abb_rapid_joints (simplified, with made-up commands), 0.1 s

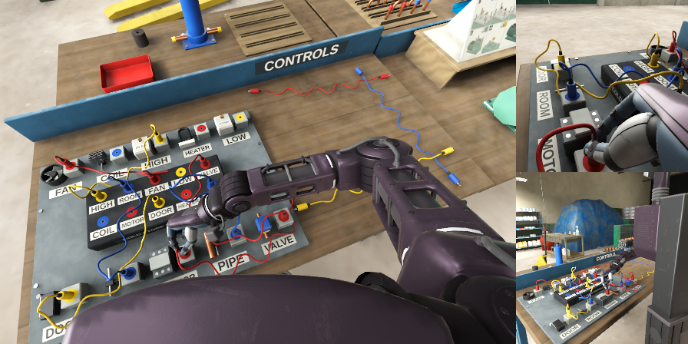R joints 56 16 -101 114 62 -35 39, 206 167 77, -58 22 -78, 33 94 1, 0, tips 15 32 104, 14 47 105, 6 38 53, -8 35 48, -18 35 43. Torso joints 727. Base. Head 0 62. Camera 113 -2 609, 47 0 -88, 0 -100 0
MoveAbsJ [56.3,16.4,-101.4,113.9,62.3,-34.6,39.0], v10, fine, tool0;
g_MoveTo 0.0;
Set_thumb [14.7,32.3,104.4];
Set_index [13.8,47.3,104.9];
Set_middle [5.5,37.9,53.0];
Set_ring [-8.1,34.6,47.9];
Set_little [-18.3,34.9,43.3];
Set_torso [727.4];
Set_base [0.0,0.0,0.0];
Set_head [0.0,62.1];

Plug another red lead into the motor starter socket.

MoveAbsJ [55.9,16.4,-101.7,113.5,61.9,-34.8,38.9], v80, fine, tool0;
Set_thumb [13.8,41.3,100.8];
Set_index [14.7,38.9,101.9];
Set_middle [5.5,37.9,52.8];
Set_ring [-8.2,34.7,47.8];
Set_little [-17.8,34.3,43.5];
Set_torso [726.5];
Set_base [-0.1,0.1,0.0];
Set_head [0.1,62.0];
